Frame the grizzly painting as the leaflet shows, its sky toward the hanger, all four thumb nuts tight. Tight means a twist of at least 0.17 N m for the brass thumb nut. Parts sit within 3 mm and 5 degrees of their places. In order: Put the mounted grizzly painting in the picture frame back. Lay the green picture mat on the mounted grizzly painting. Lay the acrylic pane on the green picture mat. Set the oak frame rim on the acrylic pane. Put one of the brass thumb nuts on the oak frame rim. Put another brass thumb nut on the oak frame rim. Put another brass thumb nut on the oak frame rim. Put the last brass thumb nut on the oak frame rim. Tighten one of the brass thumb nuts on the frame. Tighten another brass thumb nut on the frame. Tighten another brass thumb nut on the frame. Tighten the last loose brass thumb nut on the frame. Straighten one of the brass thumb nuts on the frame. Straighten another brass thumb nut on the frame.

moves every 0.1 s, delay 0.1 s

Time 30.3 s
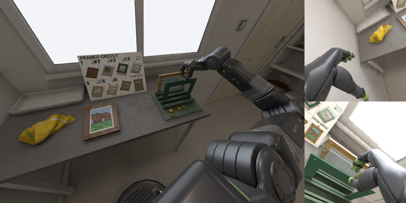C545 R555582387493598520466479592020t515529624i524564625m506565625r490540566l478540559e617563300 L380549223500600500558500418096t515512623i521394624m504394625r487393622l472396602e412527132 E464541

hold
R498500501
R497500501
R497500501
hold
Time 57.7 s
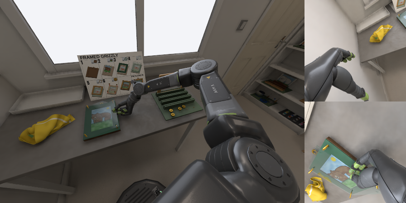C545 R452623350410526466522596514000t515540623i524552626m507551625r490543556l478541551e556550343 L380549223500600500558500418096t515512623i521394624m504394625r487393622l472396602e413527132 E464541

R501500500503500493500
R501500500502500494500t502532482m498482488
hold
R501499501501500499500
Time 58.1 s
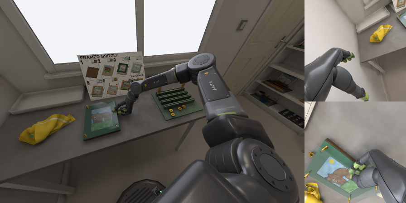C545 R452623350412534466530594517000t514540623i525552626m506552625r490543556l478541551e553546343 L380549223500600500558500418096t515512623i521394624m504394625r487393622l472396602e413527132 E464541

Rm499483489
hold
hold
R501498500501500497500t501517493i498492497m499491495
R501497501502500493500t500499500i500499500m499500500e491492500
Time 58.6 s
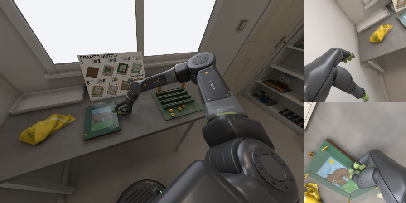C545 R452623350412535467530594517000t514541623i525553626m506552626r490543556l478541551e552545343 L380549223500600500558500418096t515512623i521394624m504394625r487393622l472396602e413527132 E464541

R501498501503500491500i500501500m500501500
R502500501504500491500t500499500i500502500m500501500e489491499
R502500501504500491500t500499499i499502499m500502499e490493499
R504501501504500491500t500498499i500502499m500502499
